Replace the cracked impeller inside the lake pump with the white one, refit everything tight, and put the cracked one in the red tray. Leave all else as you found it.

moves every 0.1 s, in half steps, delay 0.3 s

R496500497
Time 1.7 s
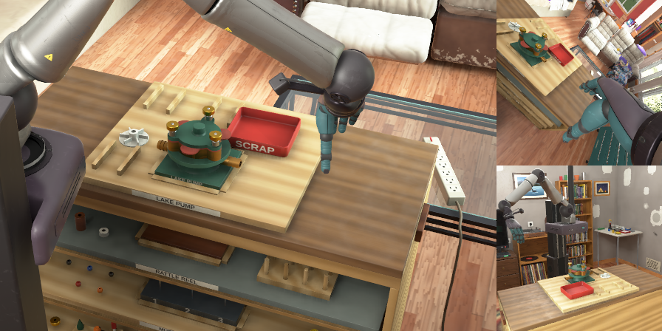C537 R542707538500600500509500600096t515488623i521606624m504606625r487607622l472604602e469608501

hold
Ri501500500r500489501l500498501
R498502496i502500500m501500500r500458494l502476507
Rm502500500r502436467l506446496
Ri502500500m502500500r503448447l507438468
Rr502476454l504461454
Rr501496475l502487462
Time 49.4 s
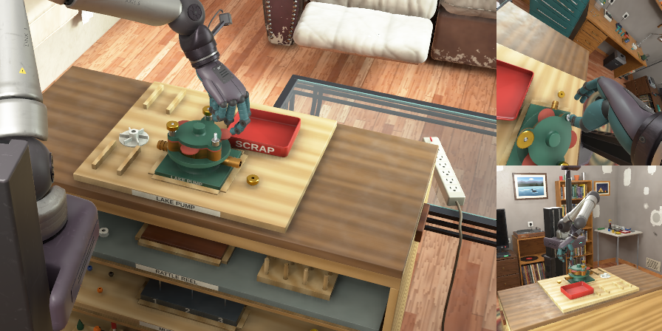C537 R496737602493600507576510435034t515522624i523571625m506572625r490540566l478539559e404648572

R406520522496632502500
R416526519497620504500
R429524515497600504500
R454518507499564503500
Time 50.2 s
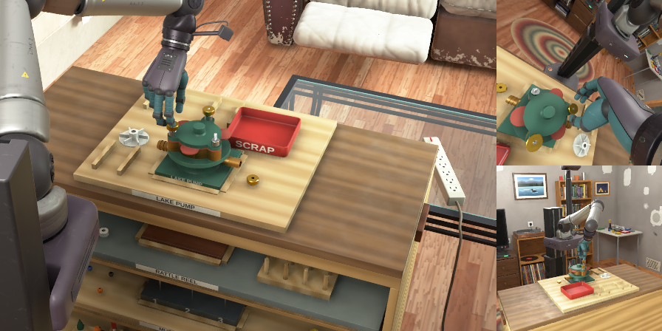C537 R470740610504600508460509409034t515522624i523571625m506572625r490540566l479539559e404663582

hold
hold
hold
R503502496
hold
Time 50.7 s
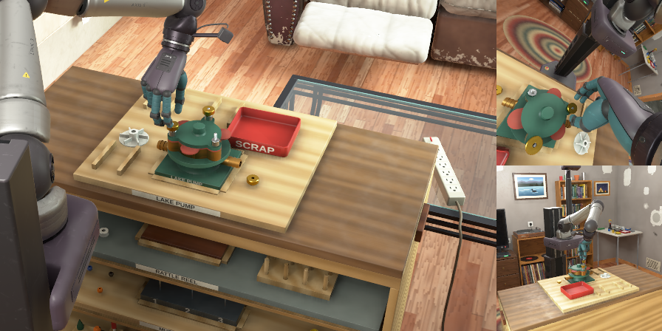C537 R470740610504600508457509410034t515522624i523571625m506572625r490540566l479539559e405663583

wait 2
R502514495t500501500i500499500m500498500
R502526495t500503500
R502532495t500508499i500496499m500496499r500500498l500501499
R500526496502498499500t500504500i500495500m500495500r499500500l500500501
R500516496t500503500r500500501
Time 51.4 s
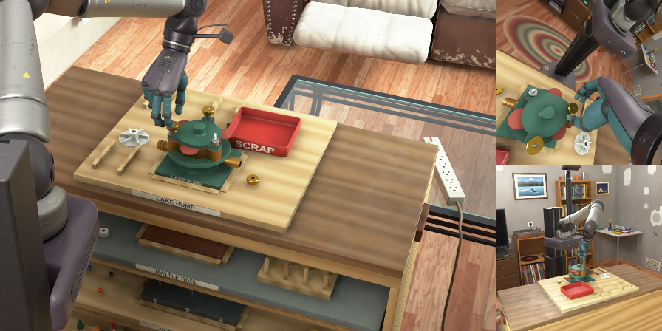C537 R470741610504600508457509410033t515523624i523570625m506571625r490540566l479539559e405663583

R500508496502490499500t500499501i500497501m500496501r500500501
R501504497500452500500i500501500m501500500l501500500e484524508
R503502496500406500500t500506499i500498499m500498499r500500498l501501498
R503500496500368500500t501511497i500496499m500496498r500500497
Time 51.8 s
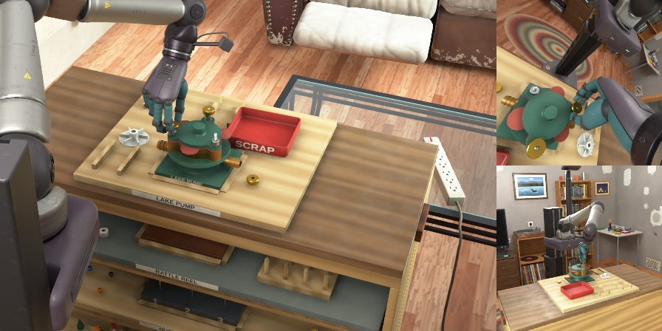C537 R470745610504600508458509410024t515527624i523566625m506566625r490540566l478539560e405665584

R501498497500352500500t500512497i500495499r500500497l501500497
R501498497499346498500t500512496i499495499m500495498r500500497l501500497
R503498496501344497500t499514496i499495498m500495498r500500497e433458451
R503498496501342497500i499494498m500494498r500500497l500500498
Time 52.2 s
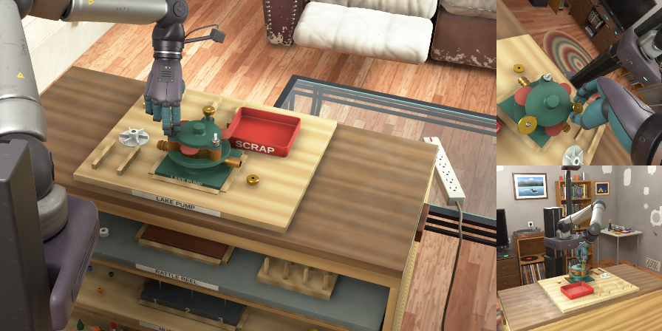C537 R470746610499600510507510401021t517528624i523564625m506565625r490540564l479540558e398664582

R503498496499342498500t498516496i499493498m500493498r500500497l500500498
R503498496499344498500t498516495l500500498
R503498496501346497500r500501497l500501498
R501498497502358499500
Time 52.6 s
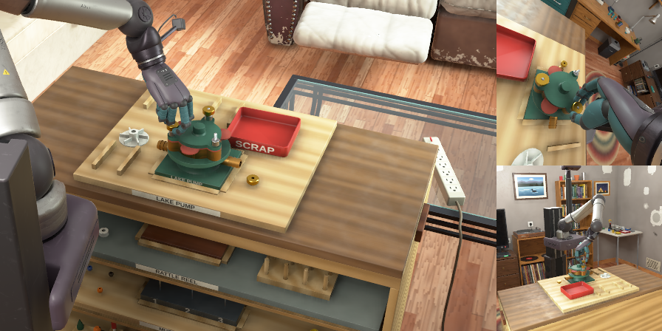C537 R470745610492599506581510442020t517529624i523564625m506564624r490540561l479539555e386654571

R501498497502370499500
R501498497502386499500i499493498r500501498l500501498
R501498497502402499500
R503498496502416499500e631470457
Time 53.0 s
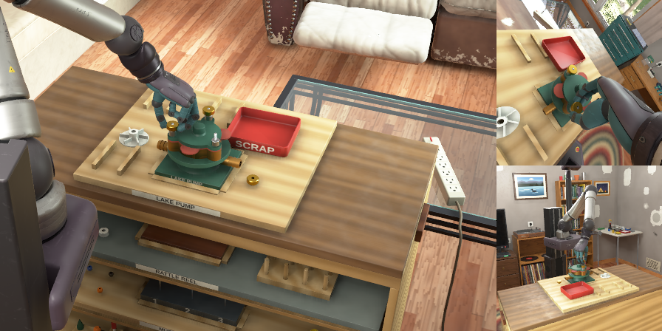C537 R470746610490599497597510521020t517529624i523564625m506564625r490541558l479540553e392637557

R503498496503424501500t497516495r499501499l500501499e624484463
R503498496503428501500
R503498496503428501500e625502465
R504498496503428501500
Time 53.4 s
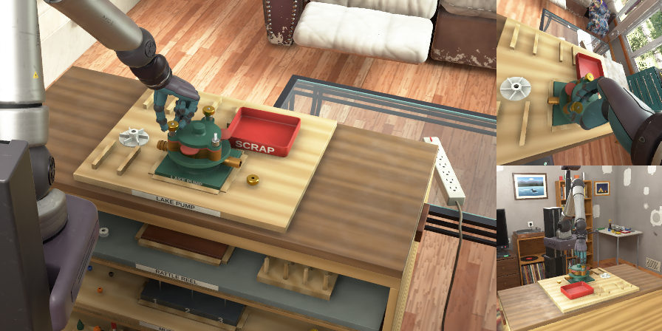C537 R470746610493599493575510565020t517529624i523564625m506564625r490542556l478541551e414625545

R504496496503428501500
R504496496504428503500
R503496496504418503500
R503496496502396504500
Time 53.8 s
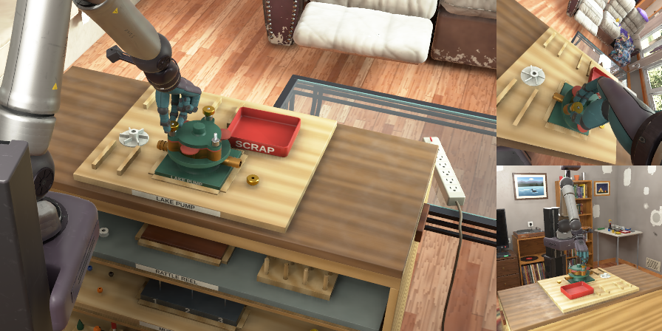C537 R470746610497599490538510592020t516529624i523564625m506564625r490542556l478542551e433623535

R503496496501374502500e632566491
R503496496503358501500
R503496496504350503500
R503496496502346504500
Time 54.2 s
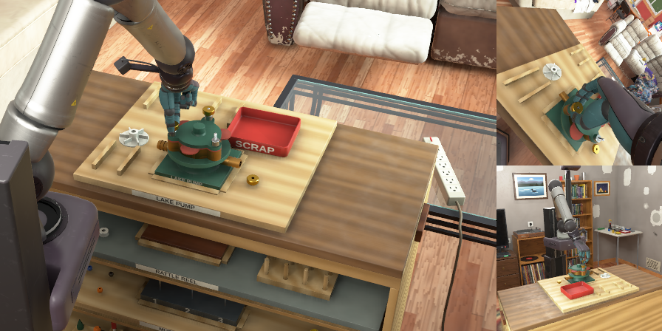C537 R469746610502599489489511599020t516529624i523564625m506564625r490542556l478542551e452627526

R503496496501346502500
R503496496501344502500
R503496496500344500500
R503496496500344500500
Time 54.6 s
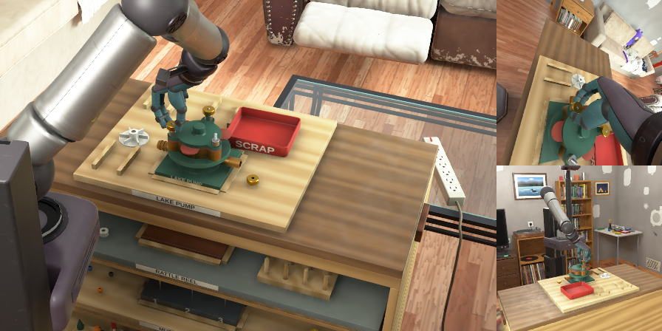C537 R470745610507600493426510567020t516529624i523564625m506564625r490542556l478542551e470638525

R503496496500344500500t497515496i499492498r500501500
R502496495498346501500
R502496495497360499500t498508498i499495499m500495499
R501496497497398499500t501501500i500499500m500499500r500499500
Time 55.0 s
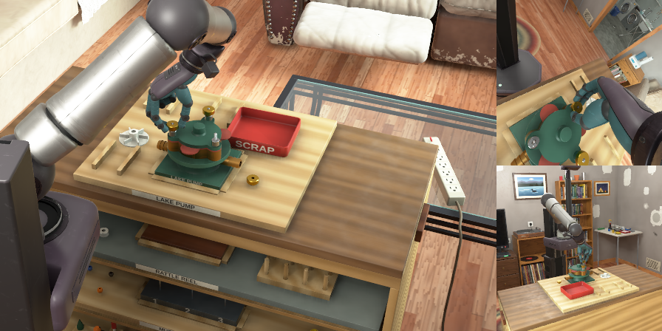C537 R470745610509600503404510475020t516530624i524564625m506565625r490542556l478542551e478649535

R501496497497438499500t501498500i500502500m500501500
Rt501497500i500504500m500503500
R500498496t500497499m500503499
hold
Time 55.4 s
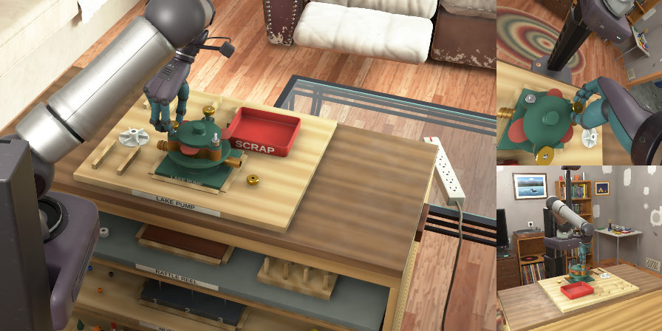C537 R470745610505600508441509420021t515529624i524564625m506565626r490543556l478542551e476654546

Rt500499500
Rt500499500m500501500r500500503l500499501
Rr500499504l501498505
Rt500499500i500501500r500499508l500498504
Rr500499506l501498506
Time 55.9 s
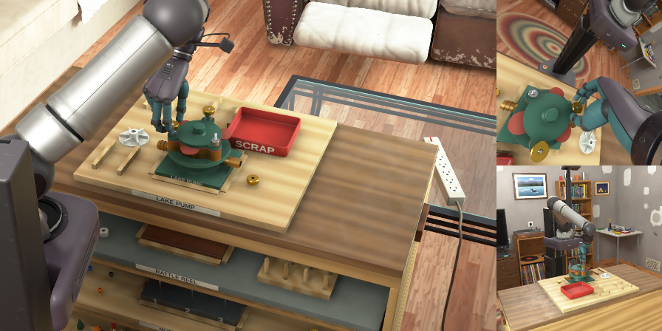C537 R470745610505600507451509413028t516526624i524568625m506569625r490542556l478542550e475654547

R496500497
Rr500500502l501499504
Rr500500502
hold
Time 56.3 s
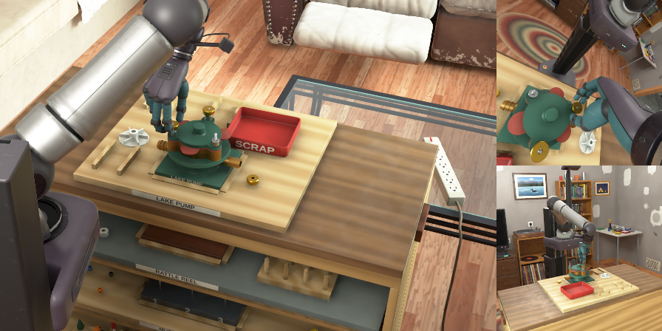C537 R470745610505600507451509413029t515525624i524569625m506569625r490541563l478540555e475654547

hold
R498500496502548499500
R498500496502598499500
R499500498502638499500
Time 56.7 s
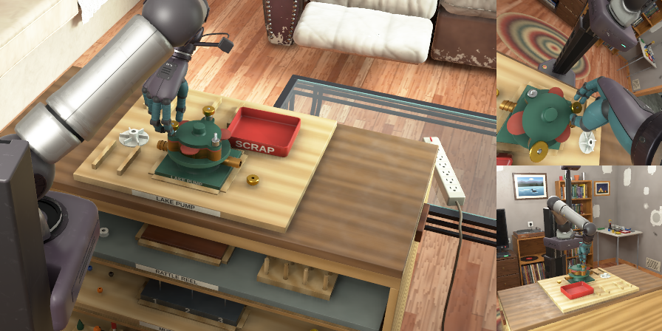C537 R470745610505600507451509413030t515525624i524569625m506569625r490540566l479539559e475654547

R499500498501652502500
R497500499501656502500
R498498501501658502500
R500498500501658502500
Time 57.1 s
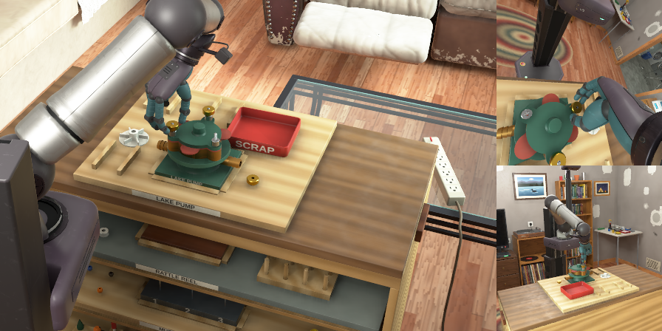C537 R470745610509599505415510449030t515525624i524569625m506569625r490540566l479539559e477653543

R500498500503658501500
R501500497503658501500
R501500497502658499500
R503502496502658499500
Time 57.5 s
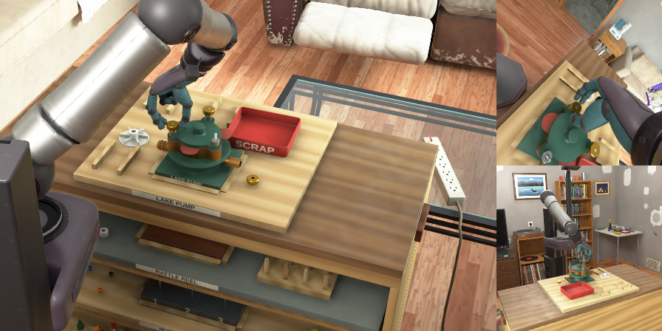C537 R470745610509600496406510533030t515525624i524569625m506569625r490540566l479539559e475644531

R503500496502654499500
R502500495502632499500
R502498495502606499500
R502498495502586499500e393482573
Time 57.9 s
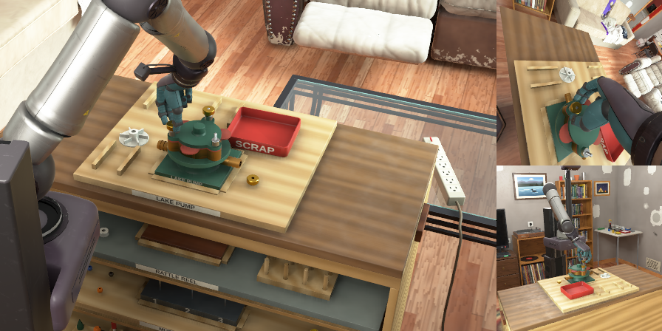C537 R470745610503599490467511594030t515525624i524569625m506569625r490540566l479539559e463632523

R503498496502578499500
R501498497502572499500e390500584
R501498497501570497500e384508586
R501498497501568497500
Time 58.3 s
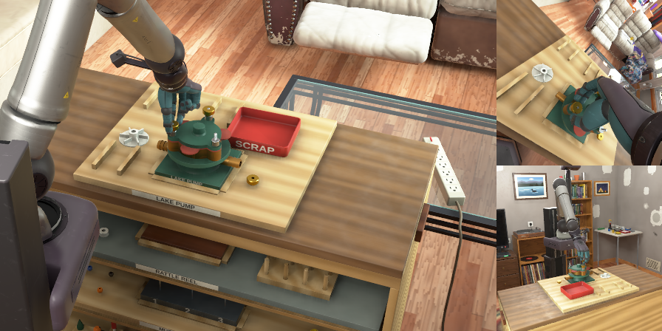C537 R470745610497599490527511596030t515525624i524569625m506569625r490540566l479539559e445624529

R502500495501568497500e384526586
R502500495499572498500e386534585
R502500495499586498500
R503500496499600498500e372564597
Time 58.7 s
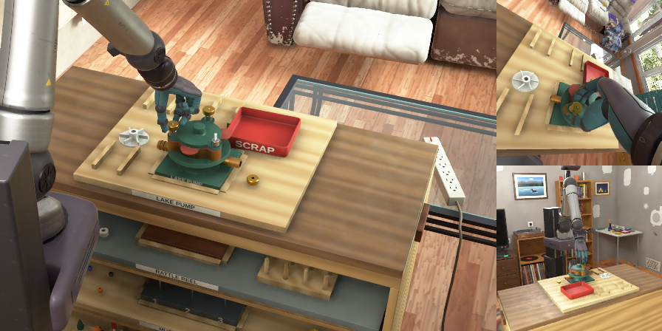C537 R470745610494600492562510578030t515525624i524569625m506569625r490540566l479539559e427623538

R501498497499616498500
R501498497499632498500
R500498496499646498500
R500500496499654498500
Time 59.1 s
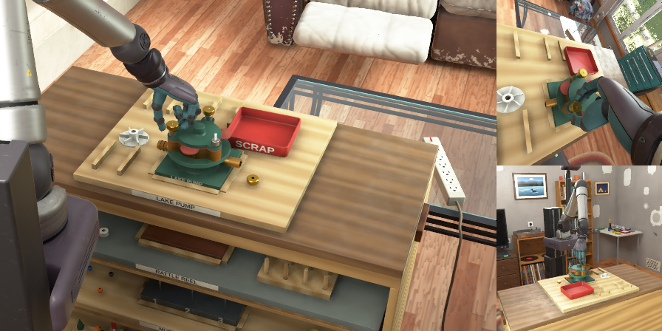C537 R470745610490599496591510540030t515525624i524569625m506569625r490540566l479539559e408627548

R497500495499658498500
R497502495497658499500
R497504495498658501500
R497506495499658503500
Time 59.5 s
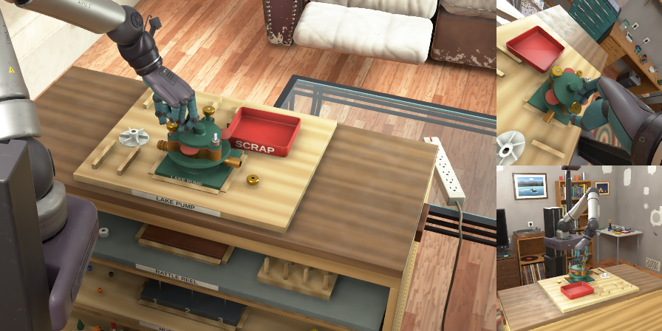C537 R470744610491600504592510461030t515525624i524569625m506569625r490540566l479539559e391640561

R497506495499658503500t500504500i500495500m500496500
R497504495499658503500
R497502495500634504500i500495500m500496500
R500502496500588504500t500503500i500497500m500496500
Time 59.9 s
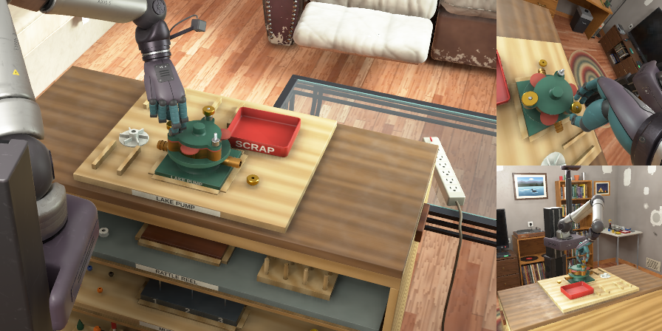C537 R470744610499600510527510404030t515525624i524569625m506569625r490540566l479539559e393655575

R500502496500522504500i499498499m500498499
R500504496499448503500t501509498i499496498m500496498r500500497l500501498
R501502497501392502500t502513496i499494498m500494497l501500497
R501502497501360502500t501513496r500500497
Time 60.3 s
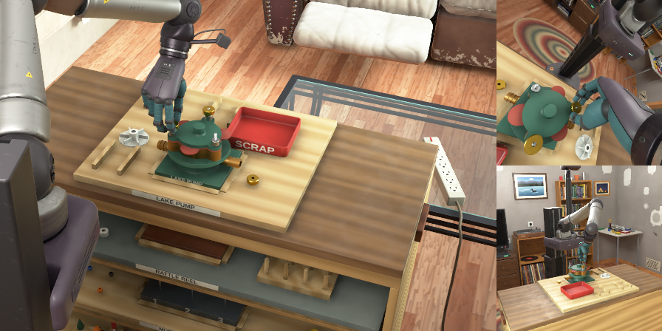C537 R470744610505600508461509409022t515528624i524564626m506565625r490540566l479539559e405661581

R503500496500348500500t500514496i499494499r500500497l501501497
R503500496500344500500t499514496m500494498r500500497l501500498
R503500496499342498500l500500498
R502502499499342498500r500500497l500500498
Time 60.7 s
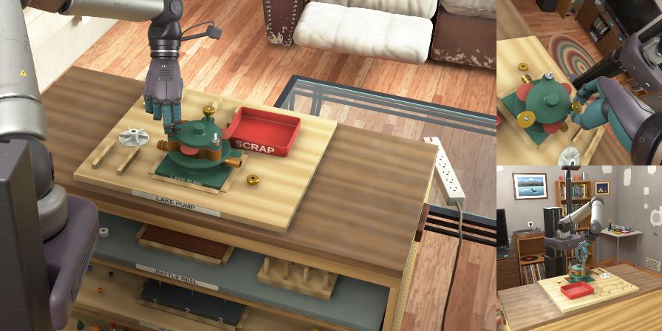C537 R470745610498600510515510402019t517530624i524563625m506564624r490540563l479539556e400658578

R502502499499342498500
R502502499500342500500
R501502497500348500500t498514496r500501498l500501498
R499502498502360499500
